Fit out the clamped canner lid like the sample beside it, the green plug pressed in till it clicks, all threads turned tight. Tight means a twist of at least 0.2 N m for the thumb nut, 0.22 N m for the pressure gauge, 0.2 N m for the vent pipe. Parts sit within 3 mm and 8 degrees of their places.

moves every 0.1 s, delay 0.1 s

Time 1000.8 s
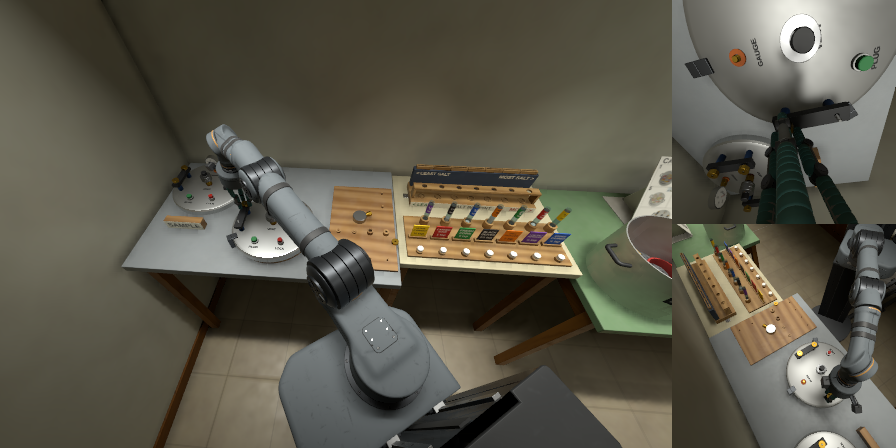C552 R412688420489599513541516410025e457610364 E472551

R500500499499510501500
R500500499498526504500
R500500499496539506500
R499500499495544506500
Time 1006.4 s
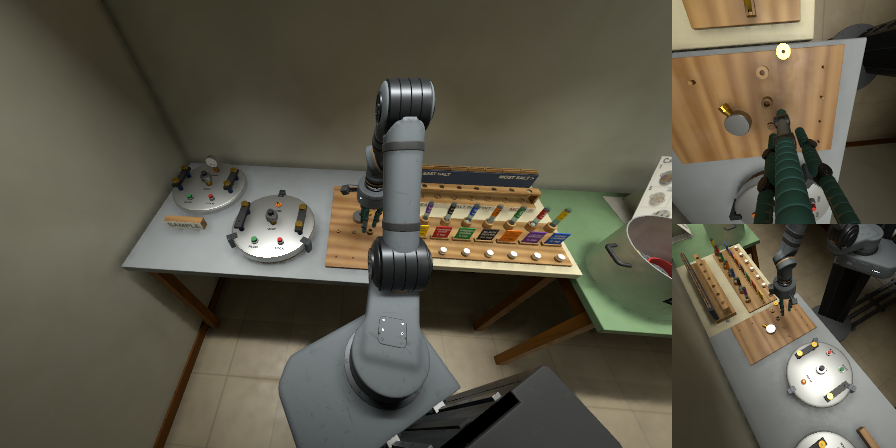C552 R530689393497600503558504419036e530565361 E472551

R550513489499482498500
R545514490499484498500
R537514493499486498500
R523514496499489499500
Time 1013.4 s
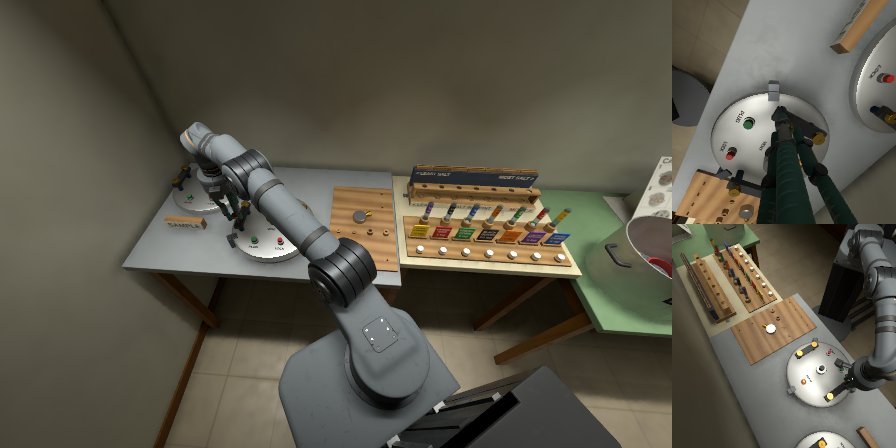C552 R410681399500600500406500533024e453601358 E472551

R500506501
hold
R500500500
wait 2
R500501500
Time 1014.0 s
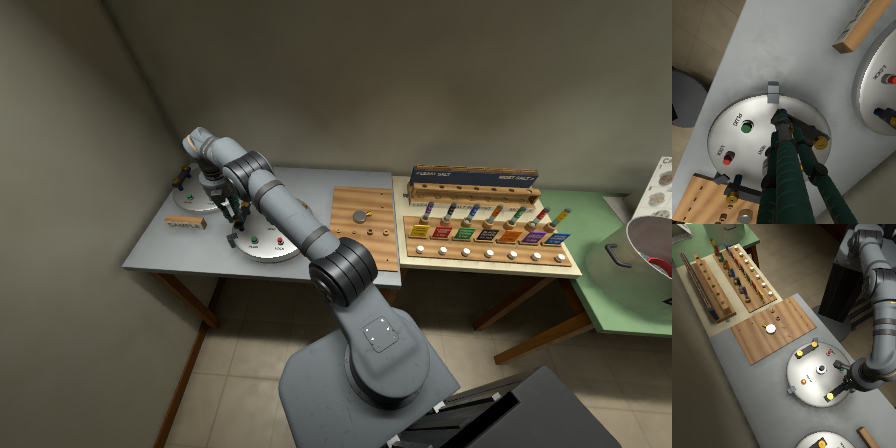C552 R410684399500600500406500533024e453602358 E472551

R500503500
R500505500
R500507500
R500508500
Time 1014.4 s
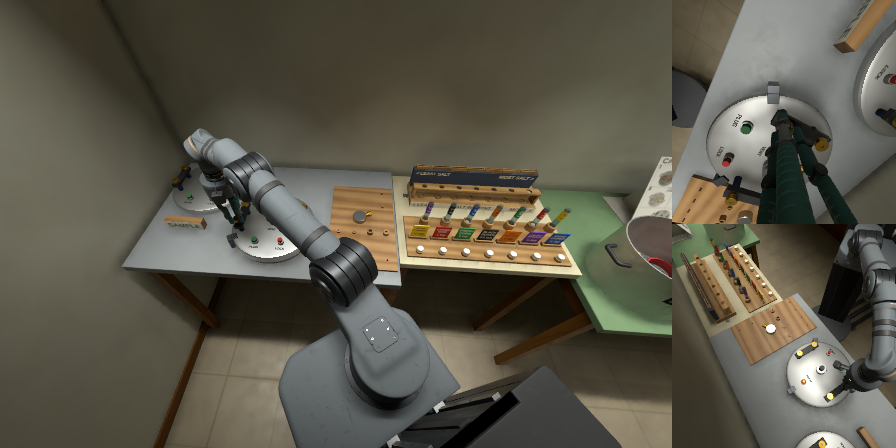C552 R410686399500600500406500533024e453603358 E472551

R500507500
hold
hold
R500502500500524500500
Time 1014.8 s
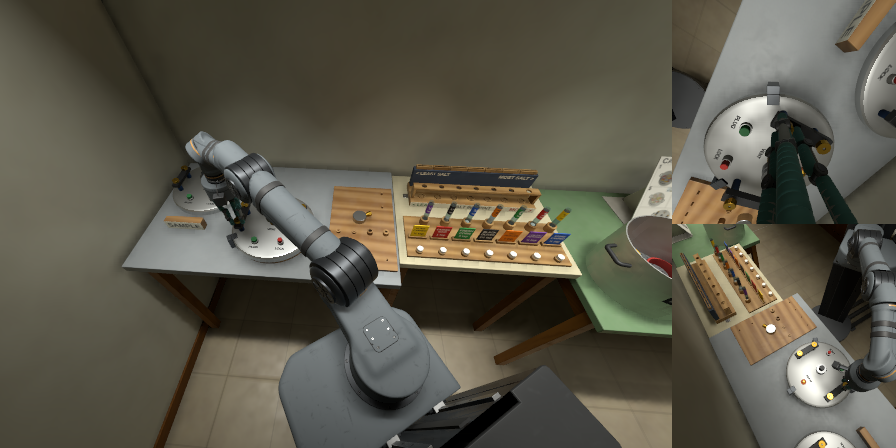C552 R410687399500600500406500533024e453604359 E472551

R500500500500549500500
R500500500500559500500
R500500500500560500500
R500500500500559500500e501503500
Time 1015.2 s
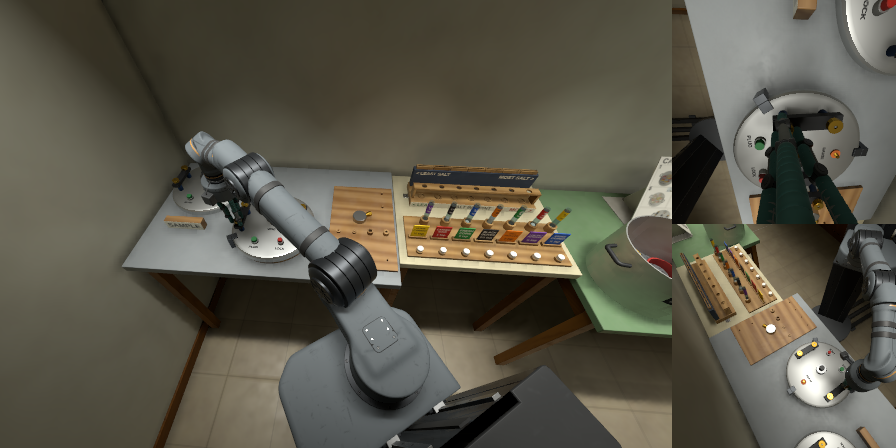C552 R410687399500600500447500585024e452603358 E472551

R500500500500559501500
R500500500500559501500
R501500500500559500500
R501500500500560500500
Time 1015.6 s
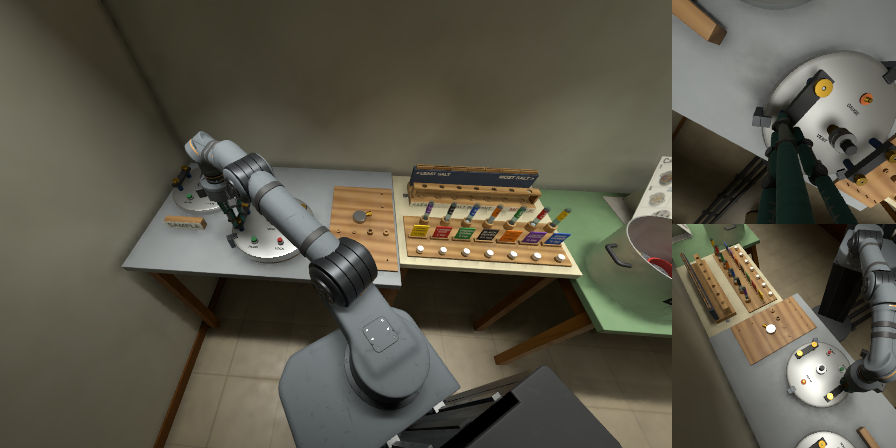C552 R410687399500600500531500595024e452603358 E472551

R501500500500559501500
R501500500500559501500
R501500500500559500500
R501500500500560500500
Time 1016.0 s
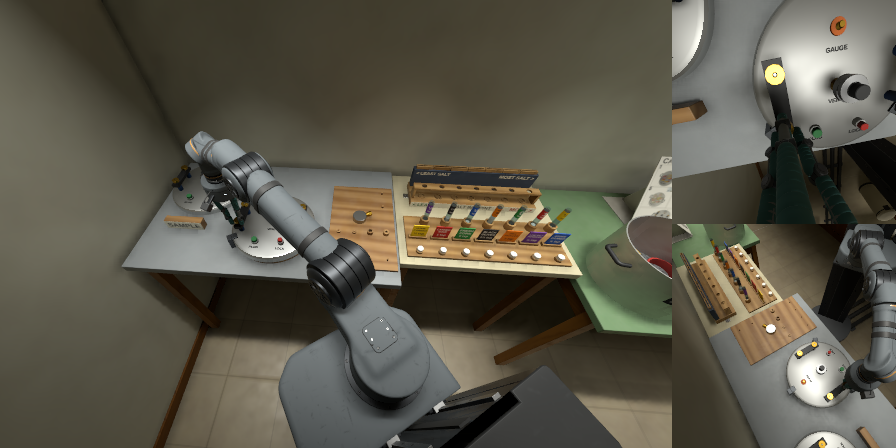C552 R410687399500600500596500527024e452603358 E472551

R501500500500560500500e501501500
R501500499500559500500
R501500499500559501500
R501500499500559501500
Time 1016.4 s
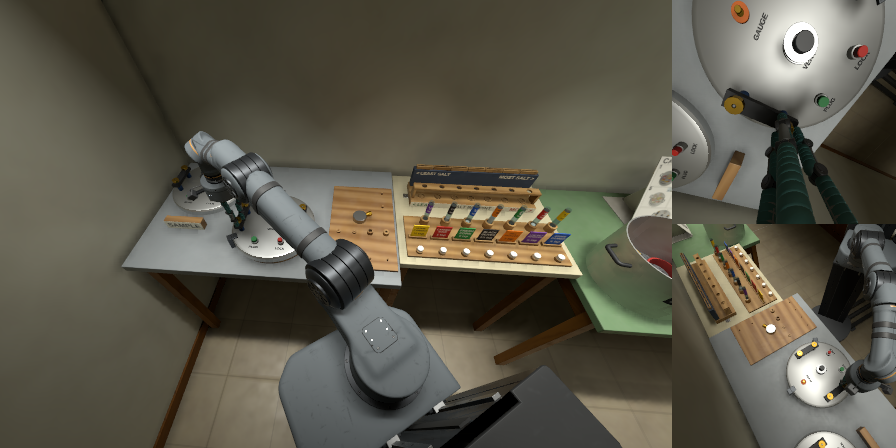C552 R410687399500600500588500452024e452603358 E472551

R501500499500559500500
R501500499500559500500
R501500499500560500500
R501500499499560501500
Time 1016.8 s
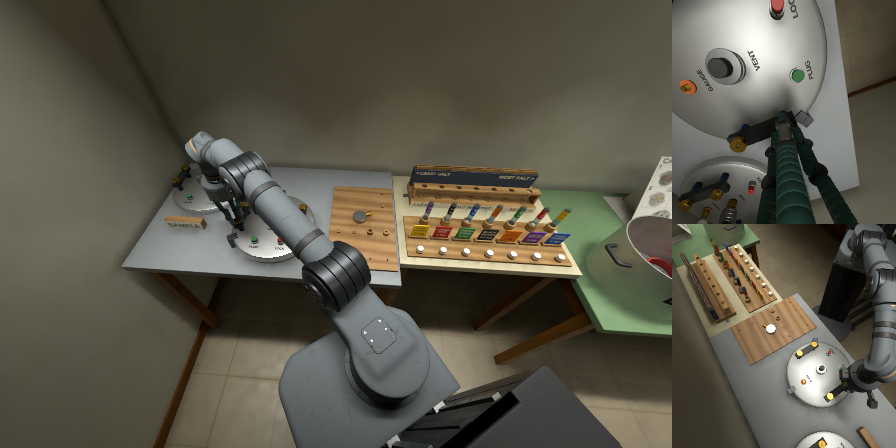C552 R410687399500600501508501400024e451601357 E472551

R501500499500559501500
R500500499500559500500
R500500499499555500500
R500500499500535500500
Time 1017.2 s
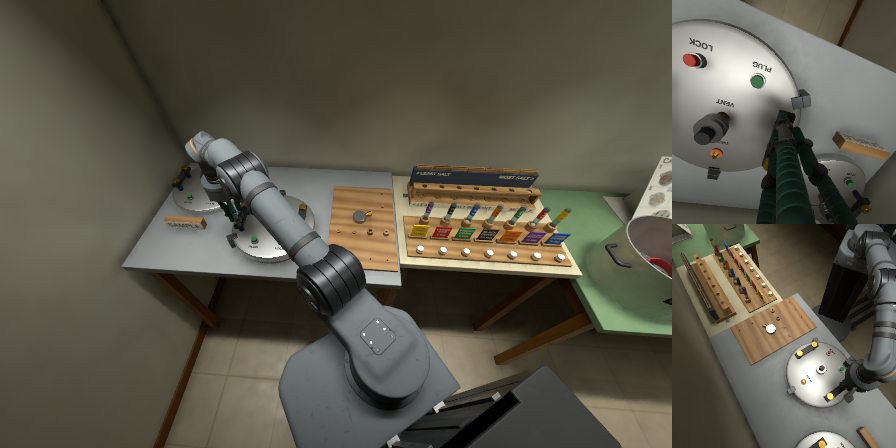C552 R410687399500600500430500428024e450601356 E472551

R500500499500513500500
hold
hold
R500500499500500500510
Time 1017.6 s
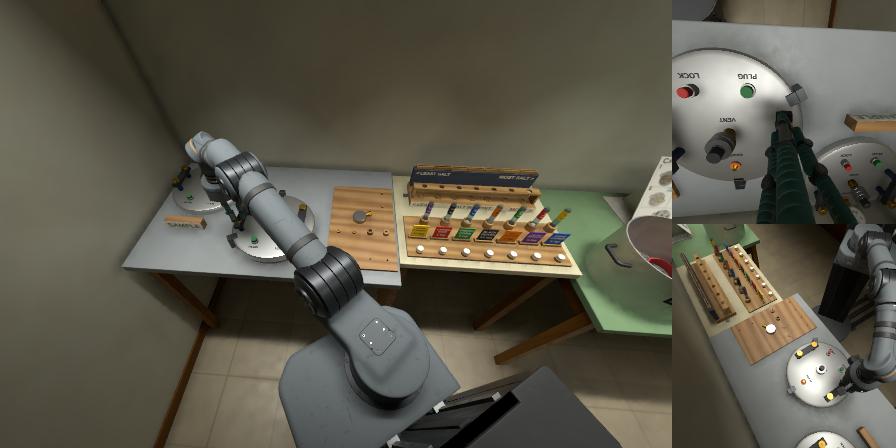C552 R410687399500600501422500437024e449601356 E472551

R500500499500500500509
hold
hold
R500500501500496500500
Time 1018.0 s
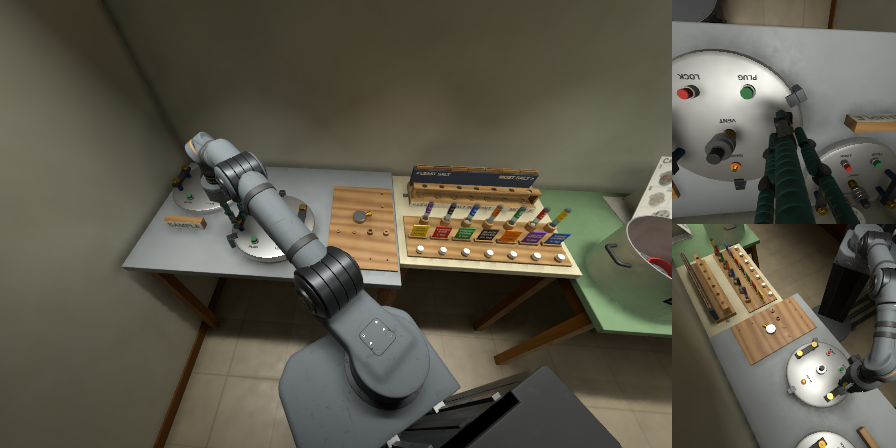C552 R410687399500600501422500437033e449601356 E472551

R500500501500476500500
R500500500500455500500
R500500500499444500500
R500500500499442500500
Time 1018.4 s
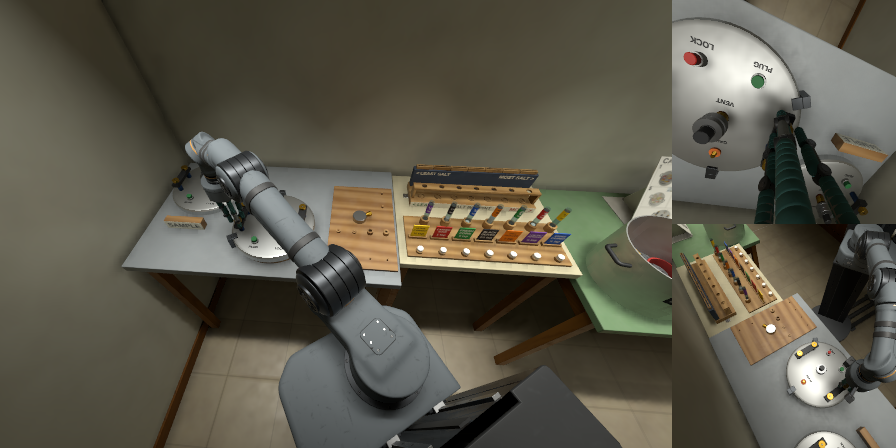C552 R410687399500600500467500406033e450601357 E472551

R500500500500442500500
R500500500500442500500
R500500500500442500500
R500500500500442500500
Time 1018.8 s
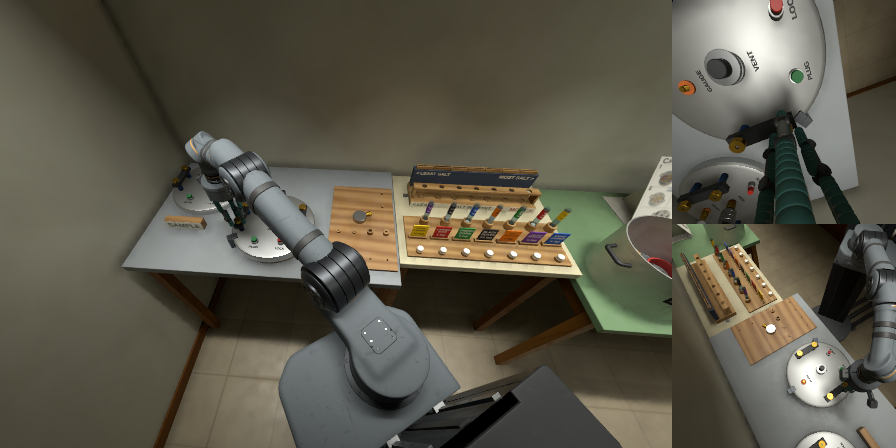C552 R410687399500600500550500413033e451602358 E472551

R500500500500442500500
R500500501500442500500
R500500500500442500500
R500500500500442499500
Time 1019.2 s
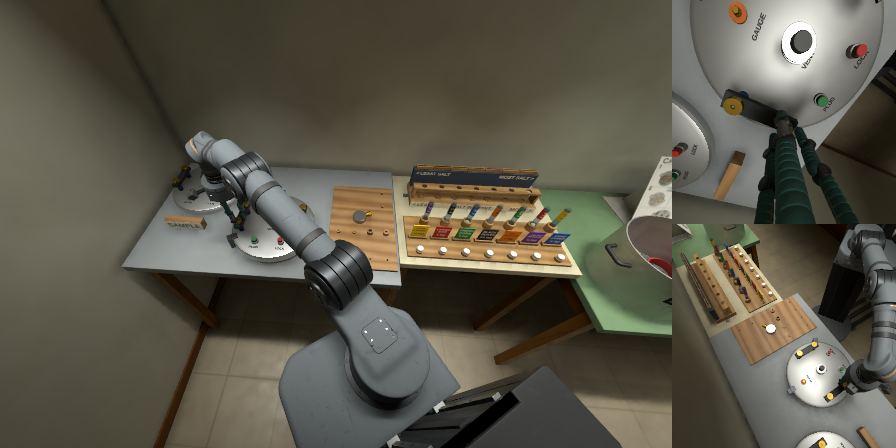C552 R410687399500600500598500481033e452602358 E472551

R500499500500442499500
R500500499500442500500
R500500500499442500500
R500500500499442500500
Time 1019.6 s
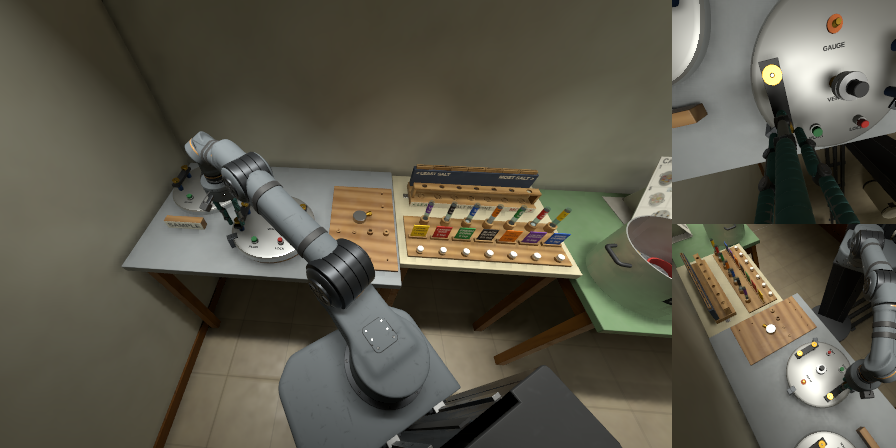C552 R410687399500600500578500562033e452603358 E472551

R500500500500442500500
R500500500500442500500
R501499500500442499500
R500500500500442499500
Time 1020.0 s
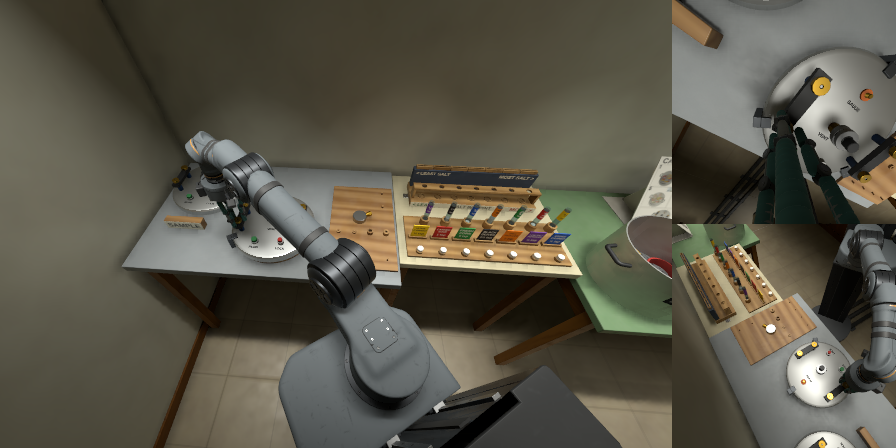C552 R410687399500600500515500599033e452603358 E472551

R499500499500442500500
R500500500499442500500
R501500500499442500500
R500500500500442500500
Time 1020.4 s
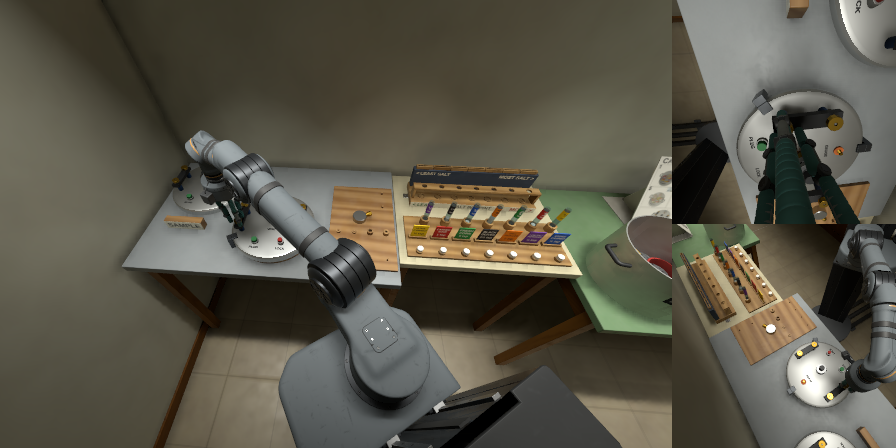C552 R410687399500600500427500569033e452604359 E472551

R500500500500442500500
R500500500500446500482
R500500500500466500500
hold
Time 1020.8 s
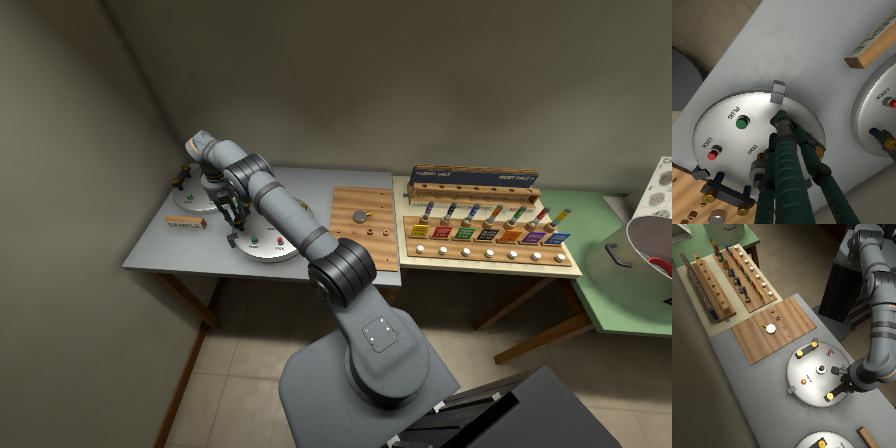C552 R410687399500600500400500504029e452604359 E472551

hold
hold
R499500499500500500500
hold
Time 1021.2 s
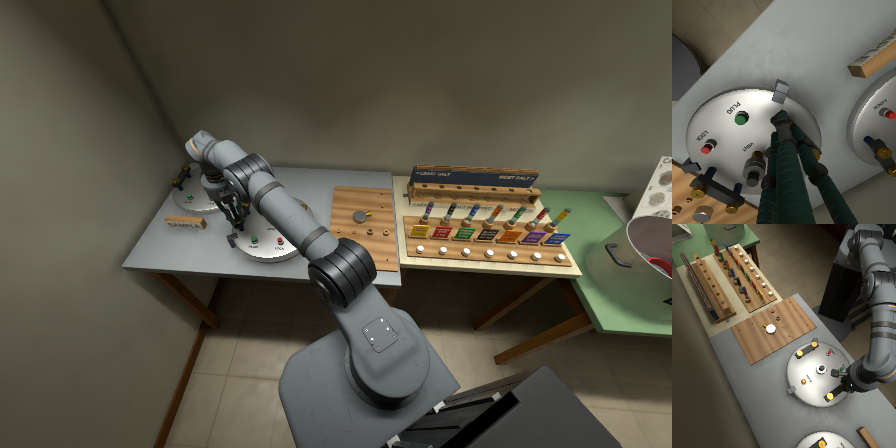C552 R410687399500600500400500502025e452604359 E472551

hold
R499500499500504500500
R499500500500524500500
R499500500500546500500e500502500
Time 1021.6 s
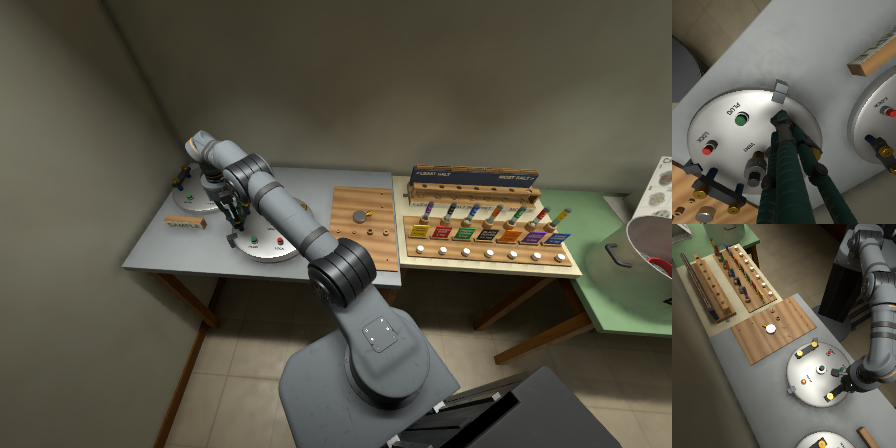C552 R410687399500600500401500517024e452604358 E472551

R499500500500556500500
R499500500500558500500
R499500500500558500500
R499500500500559500500e501501500
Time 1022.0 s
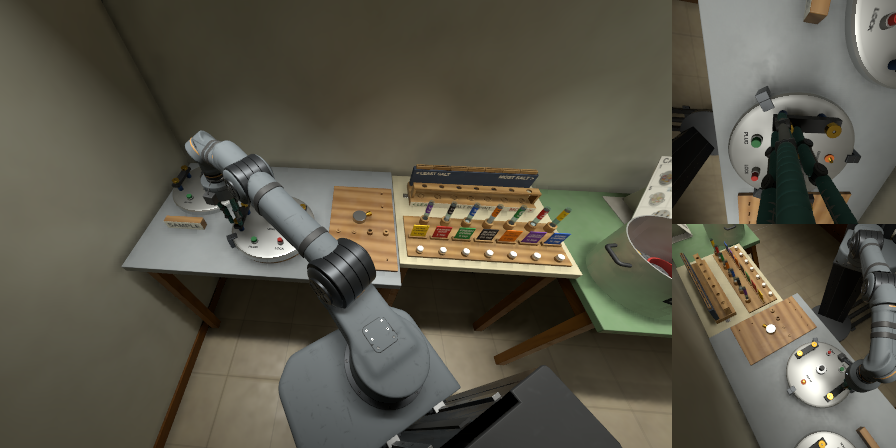C552 R410687399500600500447500585024e452604359 E472551

R499500500500559500500
R500500500500558500500
R500500500500558500500
R500500500500558500500
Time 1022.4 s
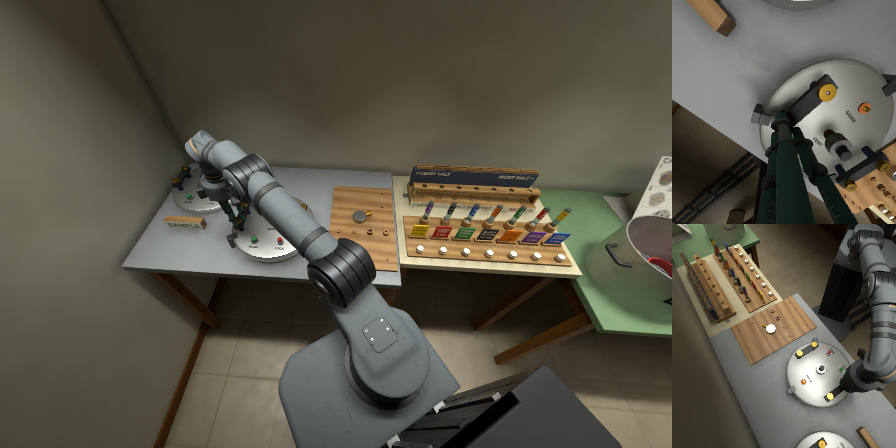C552 R410687399500600500530500595024e452604359 E472551

R500500500500559500500
R500500500500559500500e500501501
R500500500500559500500
R500500500500559500500
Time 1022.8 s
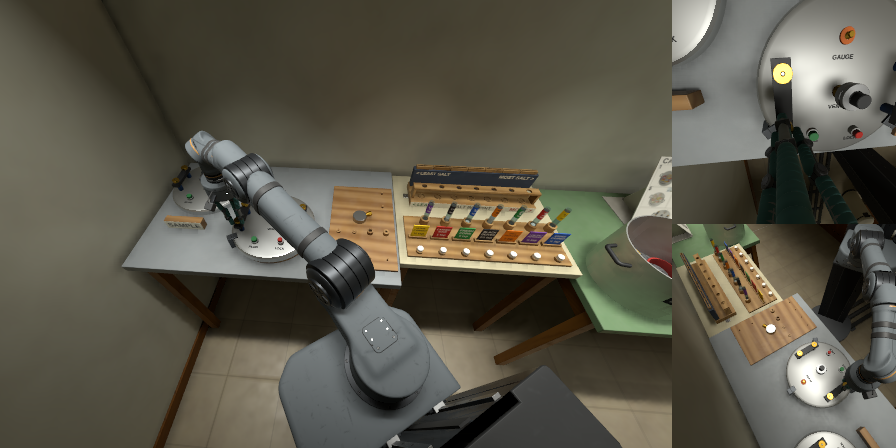C552 R410687399500600500592500539024e452604358 E472551

R500500500500558500500
R500500500500558500500
R500500500500558500500
R500500500500559499500
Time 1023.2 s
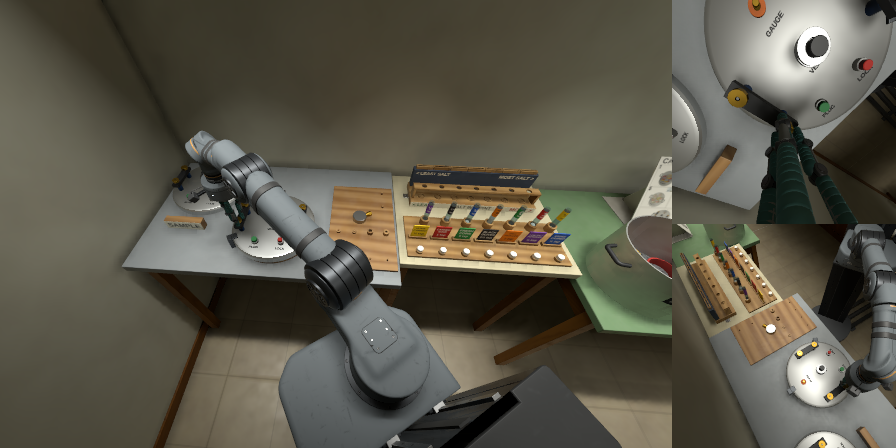C552 R410687399500600500590500456024e451603358 E472551

R500500500500559500500e500500500
R500500499500558500500
R501500499500558500500
R500500499500559500500
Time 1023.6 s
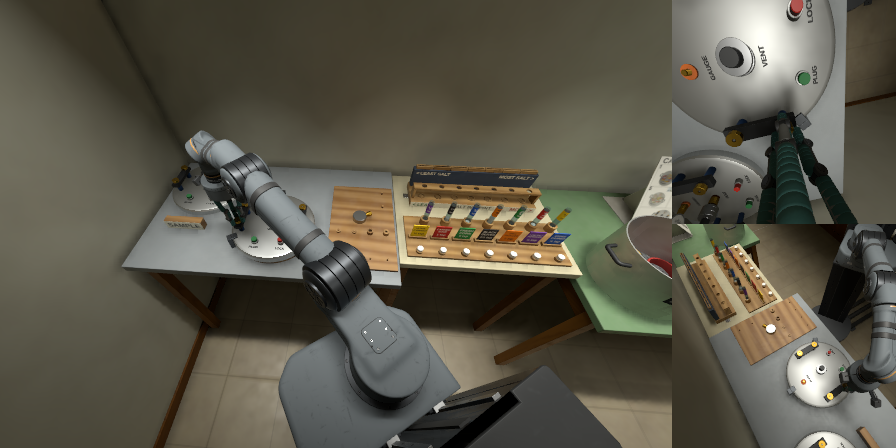C552 R410687399500600500524500403024e451602357 E472551

R500500499500558499500
R500500499500558500500
R500500499500558500500
R500500499500555499500
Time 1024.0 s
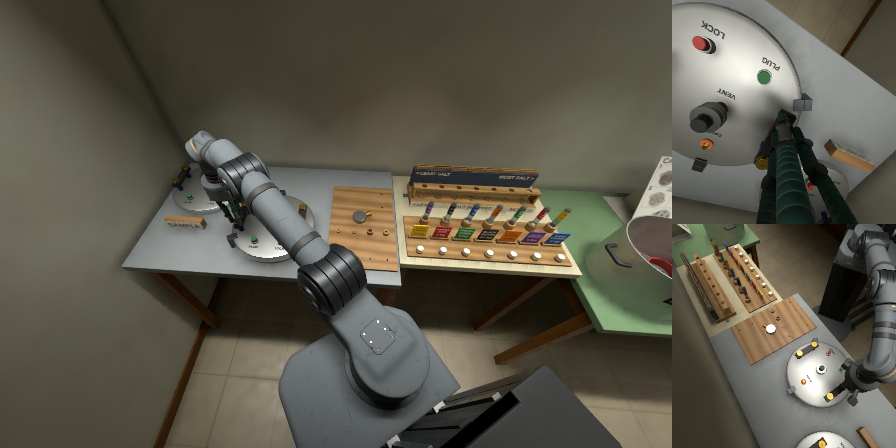C552 R410687399500600500442500418024e450602357 E472551

R500500499500535499500
R500500499500513500500
hold
hold
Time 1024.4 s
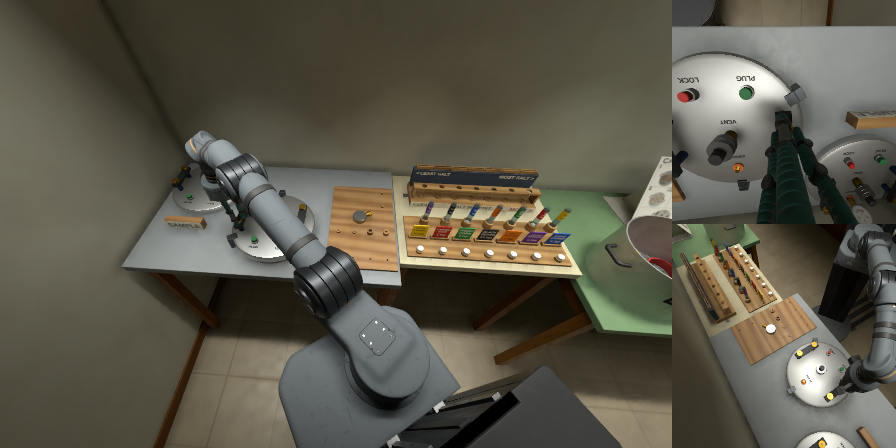C552 R410687399500600500420500441024e449602356 E472551

R500500499500499500510
R500500499500499500509
hold
hold
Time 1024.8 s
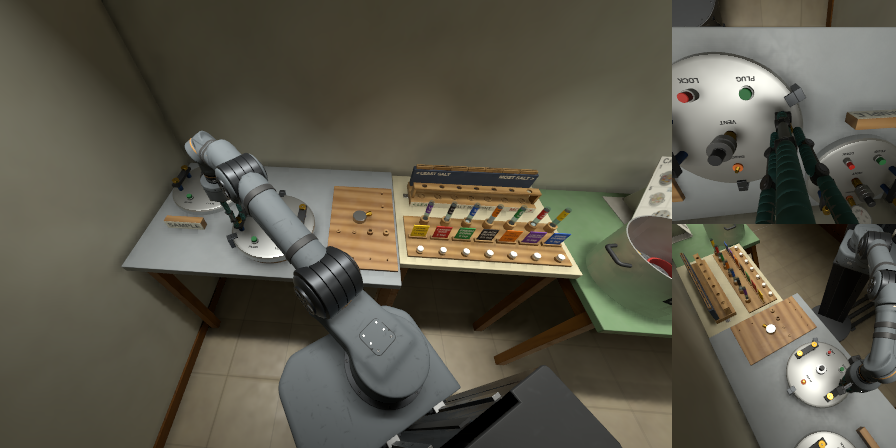C552 R410687399500600500420500440034e449602356 E472551

R500500501500496500500
R500500501500476500500
R500500500500455500500
R501500500500444500500
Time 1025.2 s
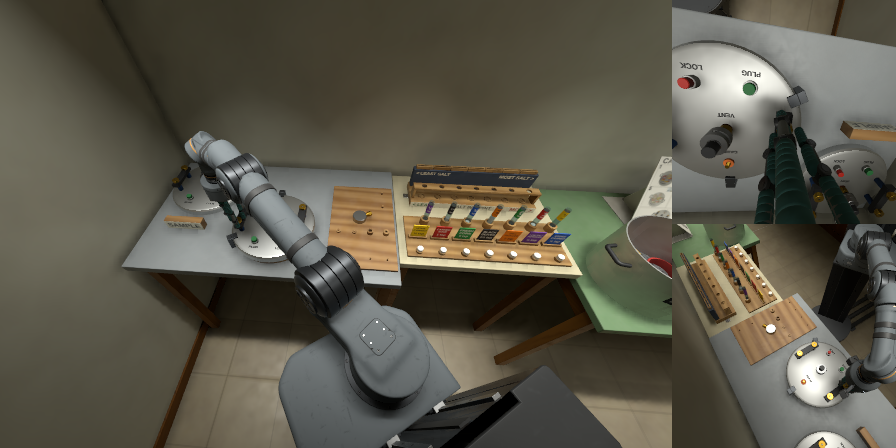C552 R410687399500600500444500417033e450602357 E472551

R500500500500442500500
R500500501500442500500
R500500500500441500500
R500500500500441500500
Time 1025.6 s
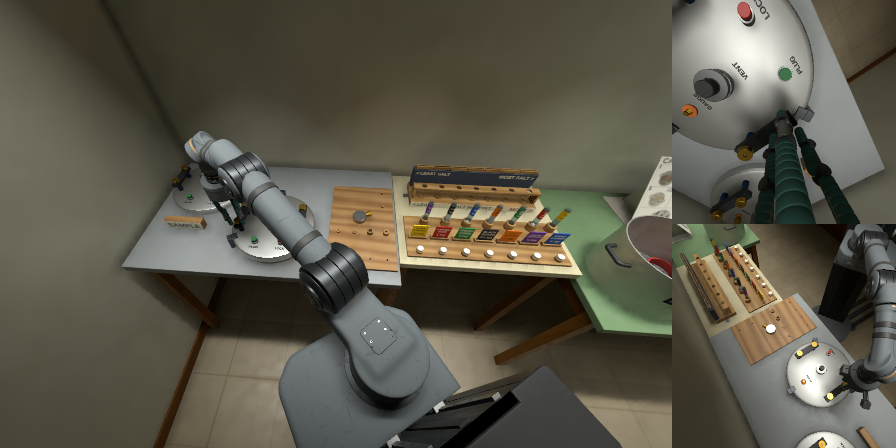C552 R410687399500600500516500401033e450602357 E472551

R500500500499441500500
R500500500499442500500
R500500500500442500500
R500499500500442500500
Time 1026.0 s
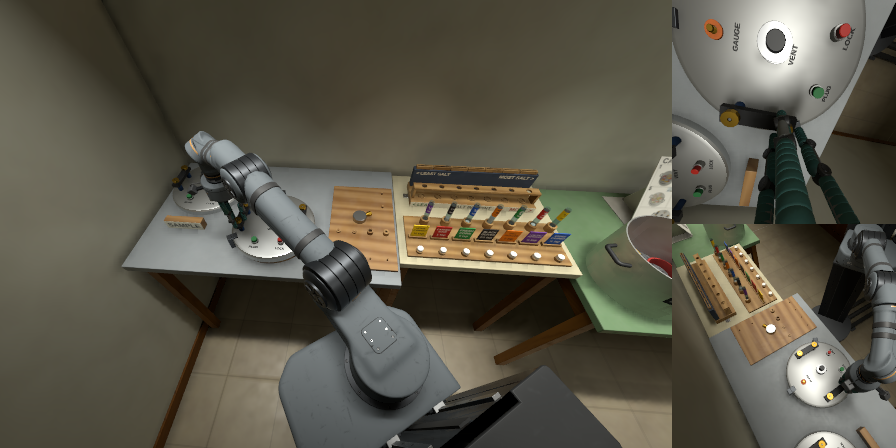C552 R410687399500600500591500458033e451603358 E472551

R500499500500442500500
R500500500499442500500
R500501500499442500500
R500501500500441500500
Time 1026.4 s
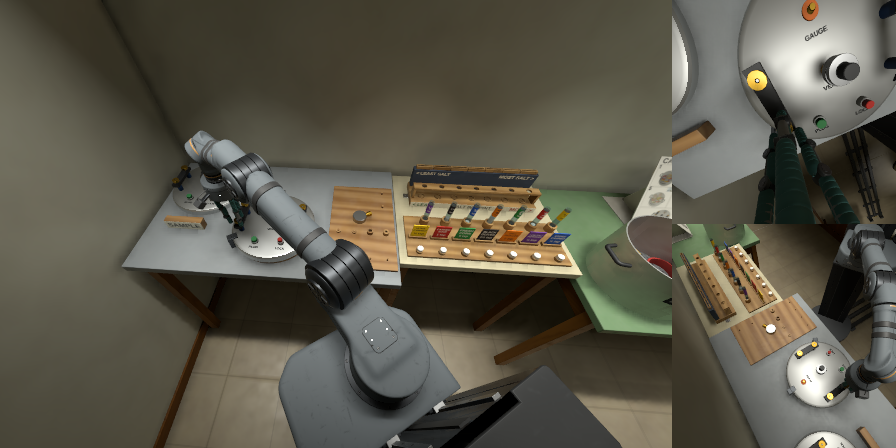C552 R410687399500600500595500531033e451603358 E472551

R500500500500442500500
R500499500500442500500
R500500500500442500500
R500500500500442500500
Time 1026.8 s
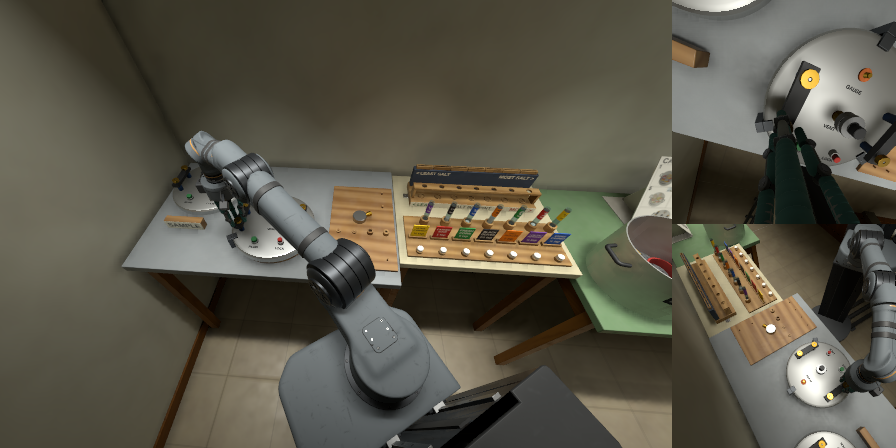C552 R410687399500600500528500596033e452603358 E472551

R500500500500442499500
R500500500500442499500
R500501499499442500500
R501500500499441500500
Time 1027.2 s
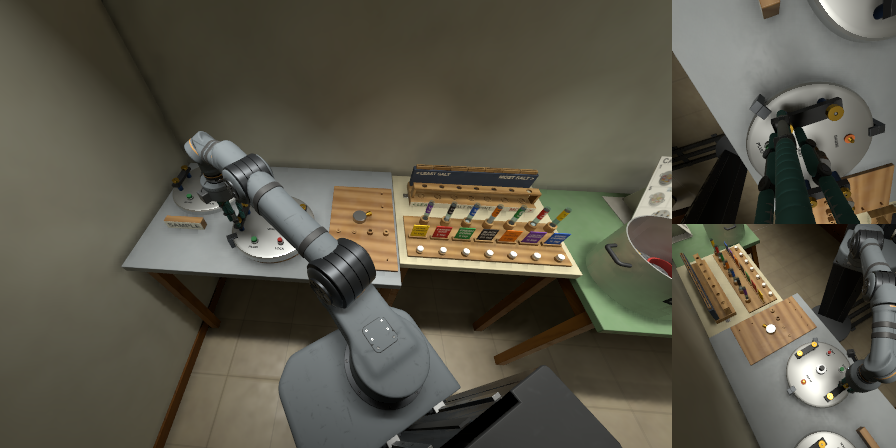C552 R410687399500600500445500584033e452604359 E472551

R500500500500441500500
R500500500500442500500
R500500500500446500481
R500500500500466500500
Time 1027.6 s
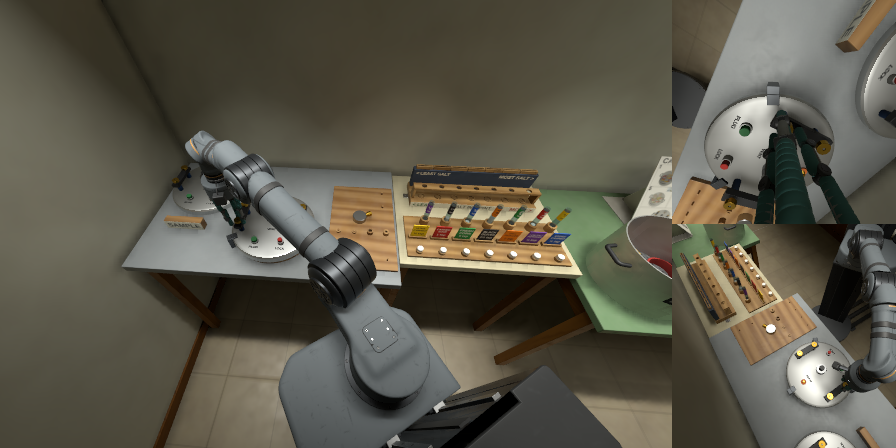C552 R410687399500600500403500524033e452604359 E472551

hold
R500500500500498500500
hold
hold
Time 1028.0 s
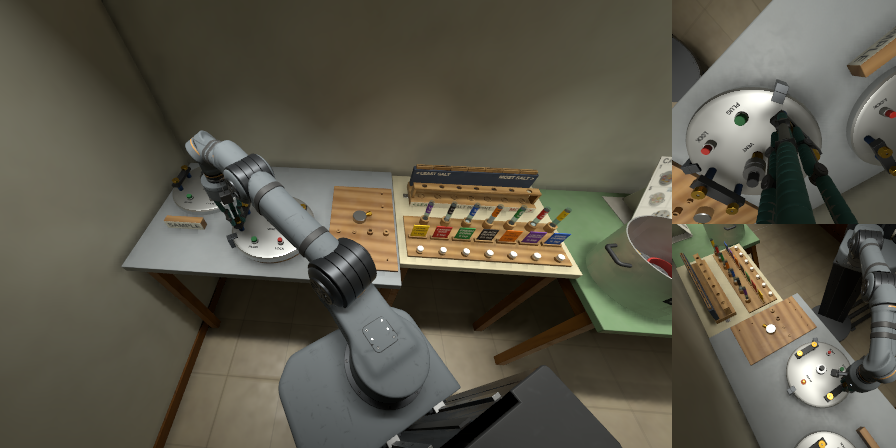C552 R410687399500600500400500503025e452604359 E472551

R500500499500504499500
R500500499500524499500
R500500499500546500500e501502501
R500500499500557500500
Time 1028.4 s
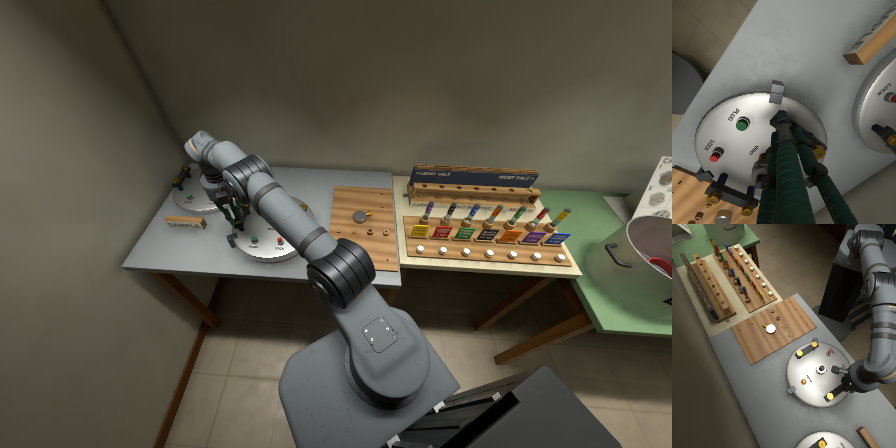C552 R410687399500600500407500537024e452605359 E472551

R500500499500558500500
R500500499500558500500
R500500499500558500500
R500500500500558500500
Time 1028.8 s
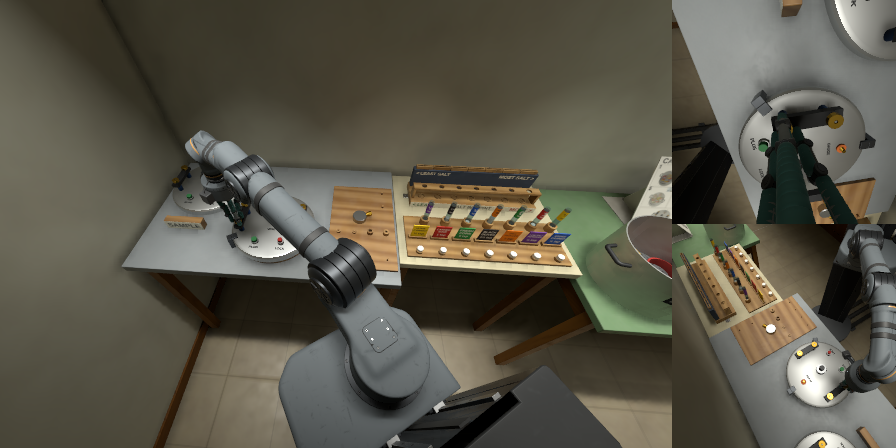C552 R411687399500600500458500591024e452605359 E472551

R499500500501558500500
R499500500501559500500e501501500
R499500500500559500500
R499500500500558500500
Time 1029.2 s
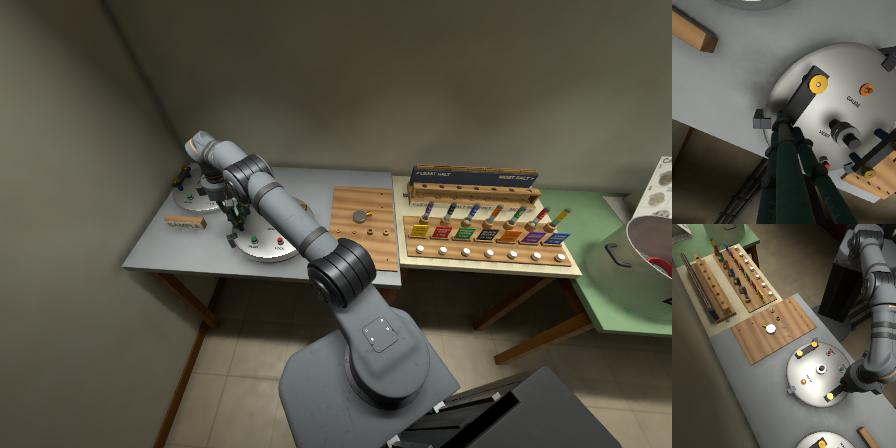C552 R410687399500600500542500591024e452604359 E472551

R499500500500558500500
R499500500500559500500
R500500500501559500500
R500500500501558500500
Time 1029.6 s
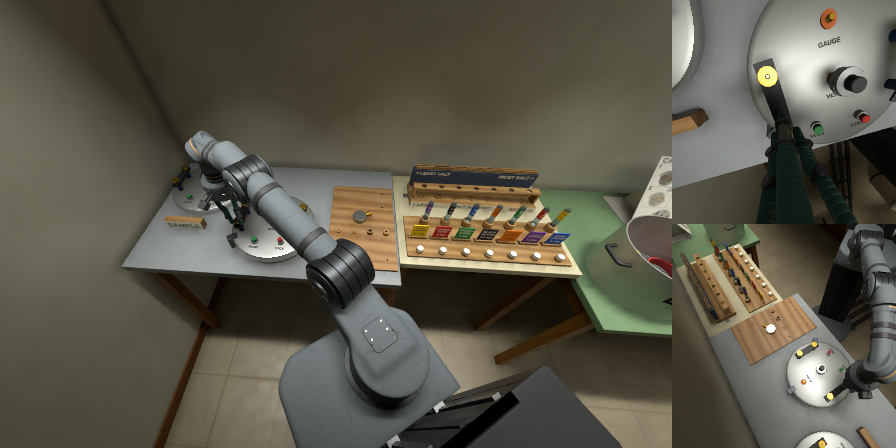C552 R410687399500600500596500528024e451605359 E472551

R500500500500558500500
R500500501500559500500
R500500501501559500500
R500500501501559500500
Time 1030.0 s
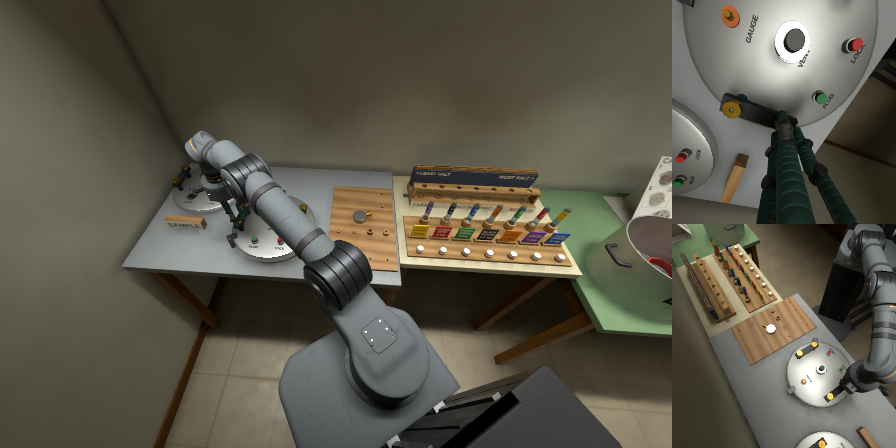C552 R410687399500600500583500445024e451603358 E472551

R500500500500559500500e501500500
R500500500500558500500
R501500500500558500500
R501500500500559500500
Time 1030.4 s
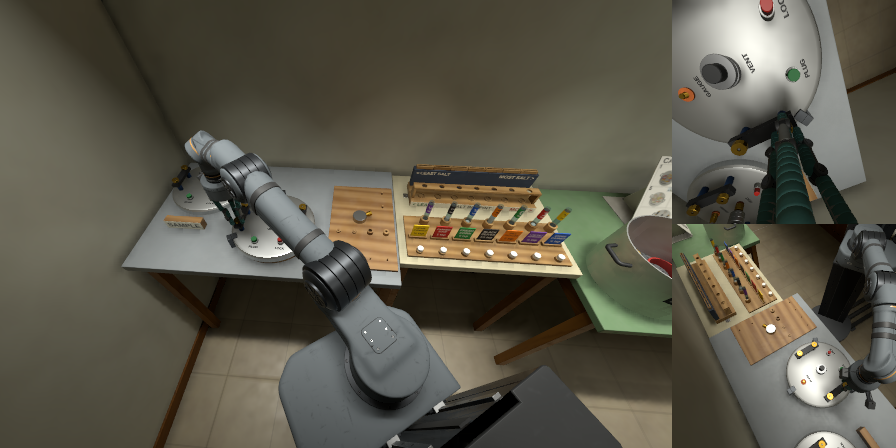C552 R410687399500600500502500400024e451603358 E472551

R501500500500559500500
R501500500500558500500
R501500500500554499500
R501500500500535499500
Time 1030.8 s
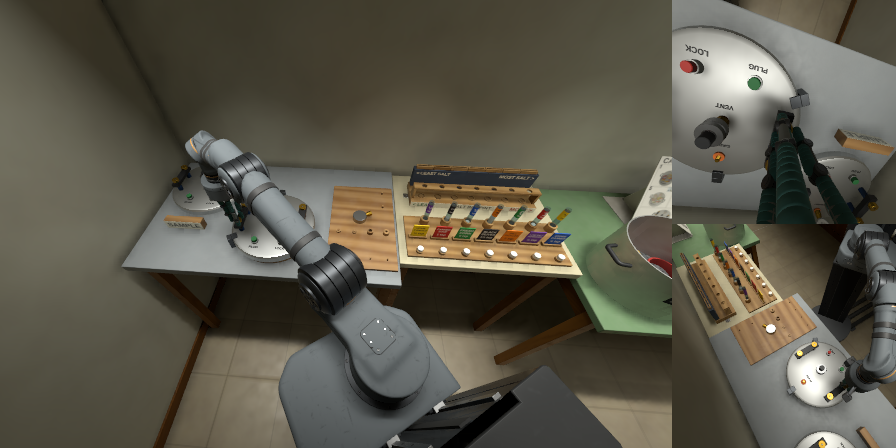C552 R410687399500600500427500432024e450602357 E472551

hold
R501500499500502500500
hold
hold
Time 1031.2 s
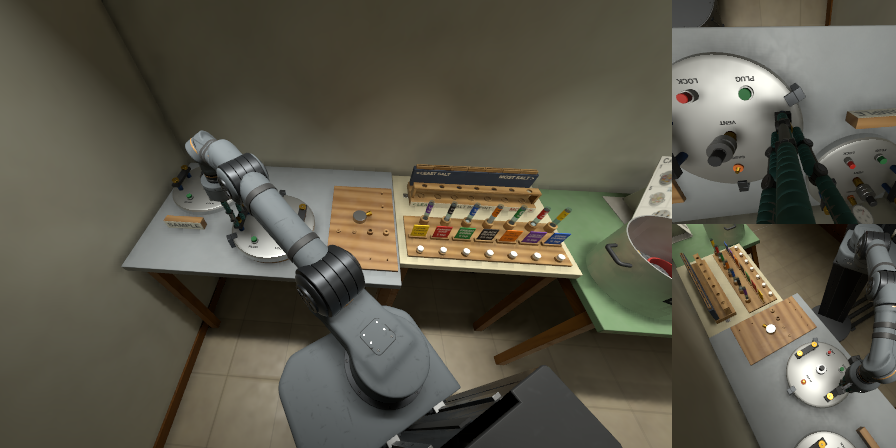C552 R410687399500600500419500441024e450602357 E472551

R501500499500500500510
R501500499500500499509
hold
R499500500
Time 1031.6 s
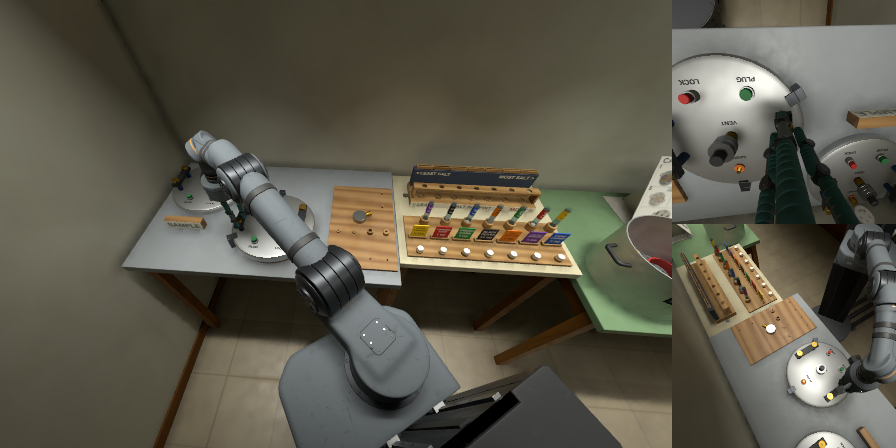C552 R410687399501600500419500441034e449602357 E472551

R499500500500496500500
R500500500500476501500
R500500501500454501500
R500500501500444500500
